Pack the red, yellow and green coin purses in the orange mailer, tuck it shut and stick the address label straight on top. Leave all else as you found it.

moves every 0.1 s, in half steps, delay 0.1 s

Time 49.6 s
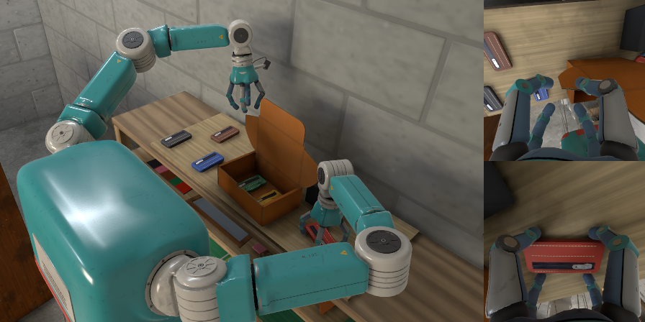C537 R560710442500600499458499409085t500452623i549500623m500550623r451500623e565646370 L508659529512598483598485485045t500529623i529500623m500471623r471500623e431617526

Rt500505500i494500500m500490500r505500500
Ri495500500m500495500r505500500
Rt500505500i495500500m500495500r505500500
Rt500505500m500495500
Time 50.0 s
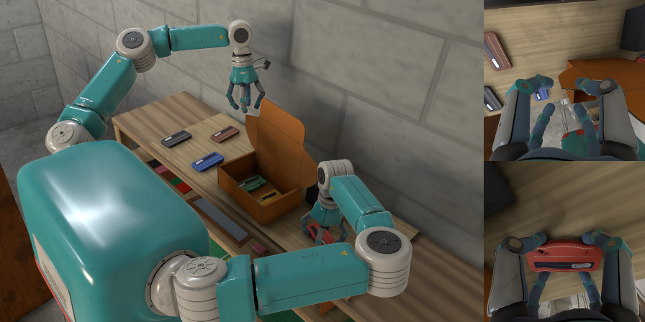C537 R560710442500600500458500409068t500460624i541500623m500541623r460500623e565646370 L508659529512598483598485485045t500529623i529500623m500471623r471500623e431617526

Rt500505500i495500500r505500500
Ri495500500
Rt500504499i495500499m500495499r504500499
Rt500505499i493500499m500493499r507500499
hold
Ri494500499
Rt500504499i494500499m500494499r506500499
Rt500505499
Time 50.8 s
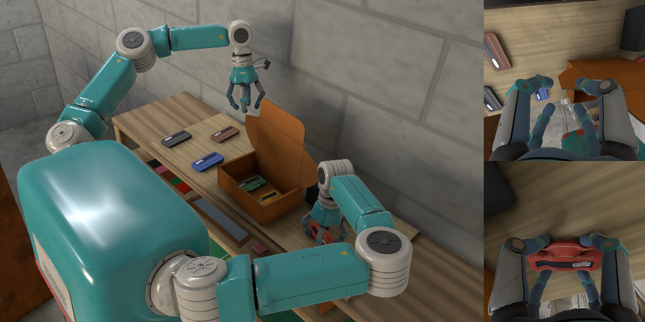C537 R560710442500600500458500409060t500464623i537500623m500537623r463500623e565646370 L508659529512598483598485485045t500529623i529500623m500471623r471500623e431616526

hold
Ri495500499m500495499r505500499
Rr505500499
Ri495500499r505500499
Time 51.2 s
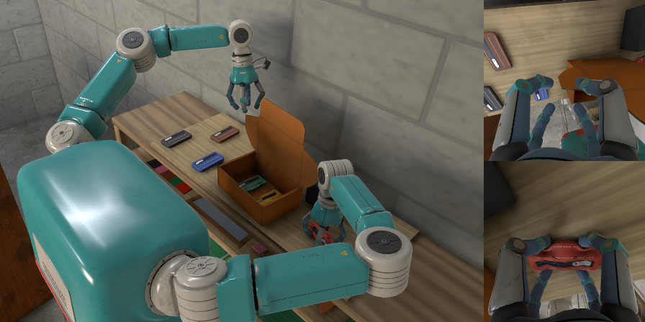C537 R560710442500600500458500409056t500466623i535500623m500535623r465500623e565646370 L508659529512598483598485485045t500529623i529500623m500471623r471500623e431616526

hold
Ri497500500m500497500r504500500
R498500499t500502500i498500500m500498500r503500500
Rr502500500
Rt500501500i498500500m500499500
Ri499500500r502500500
hold
R500494497r501500500
R500484497t500501500
R498466499m500499500
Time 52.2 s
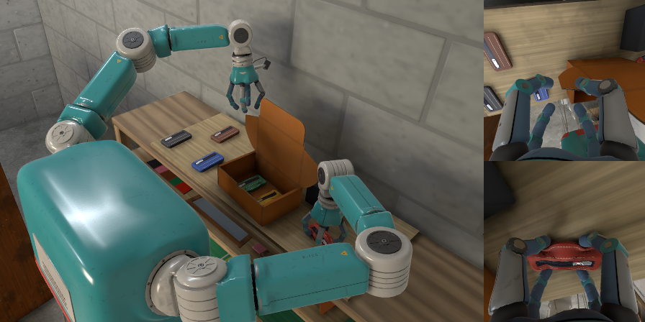C537 R560709442500600500458500409057t500465623i536500623m500536623r464500623e565646370 L508659529512598483598486485045t500529623i529500623m500471623r471500623e431617526

R497446497501502498500
R489430494501508498500i499500500
R480420486500516500500
R466422488500528500500m500499500
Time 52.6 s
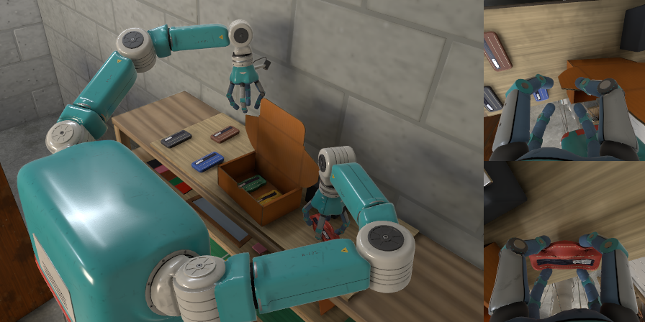C537 R558697441500600500454501411057t500465623i536500623m500536623r464500623e564641369 L508659529512598483598486485045t500529623i529500623m500471623r471500623e431616526

R454426494503542500500
R442440512503550500500
R434458537503554500500
R435476558503554500500
